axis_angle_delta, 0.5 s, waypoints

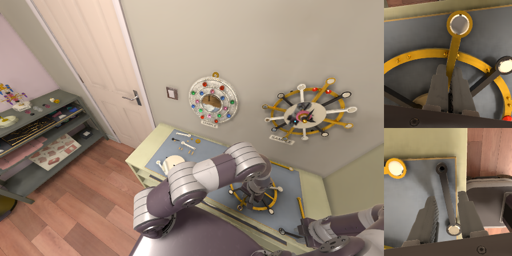R 280 -390 845, 2 -2 -100, -99 -13 -2, 30. L 345 -141 852, 0 0 -100, 30 95 0, 9. Base. Camera 17 31 1610, 64 29 -71, 41 -91 0

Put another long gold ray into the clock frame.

right position: -0.1 0.1 -2.1; rotation: 0.83 0.56 0.01 0.1
left position: 0.0 0.0 -0.9; gripper: 0.0
base: 0.0 0.0 0.0
